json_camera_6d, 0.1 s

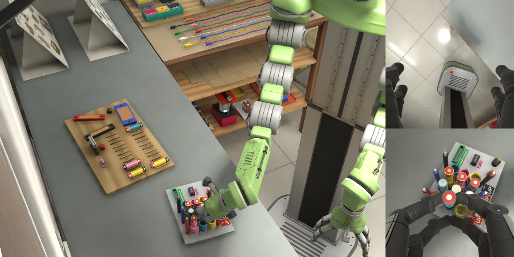R 44 260 1579, -37 33 87, 70 -51 49, 13, tips 19 -15 146, 18 14 146, -18 6 143, -18 -4 143. L 432 329 1458, 1 72 70, -93 -24 26, 126, tips 18 74 147, 18 -74 147, -18 -74 147, -18 74 147. Base. Camera 1415, -1 -72 -70
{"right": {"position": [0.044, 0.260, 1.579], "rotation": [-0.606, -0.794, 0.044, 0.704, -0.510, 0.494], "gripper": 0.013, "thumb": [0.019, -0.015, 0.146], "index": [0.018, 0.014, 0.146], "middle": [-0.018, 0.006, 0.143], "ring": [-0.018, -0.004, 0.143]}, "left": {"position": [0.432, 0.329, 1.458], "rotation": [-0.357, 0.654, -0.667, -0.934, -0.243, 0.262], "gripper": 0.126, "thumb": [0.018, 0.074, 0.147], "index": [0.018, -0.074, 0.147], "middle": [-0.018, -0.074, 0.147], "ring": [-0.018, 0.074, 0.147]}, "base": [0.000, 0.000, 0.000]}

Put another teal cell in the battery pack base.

{"right": {"position": [0.045, 0.276, 1.594], "rotation": [-0.607, -0.793, 0.047, 0.703, -0.509, 0.497], "gripper": 0.001, "thumb": [0.019, 0.007, 0.136], "index": [0.018, -0.016, 0.130], "middle": [-0.018, -0.015, 0.131], "ring": [-0.018, 0.016, 0.131]}, "left": {"position": [0.432, 0.328, 1.458], "rotation": [-0.357, 0.654, -0.667, -0.934, -0.244, 0.261], "gripper": 0.126, "thumb": [0.018, 0.074, 0.147], "index": [0.018, -0.074, 0.147], "middle": [-0.018, -0.074, 0.147], "ring": [-0.018, 0.074, 0.147]}, "base": [0.000, 0.000, 0.000]}
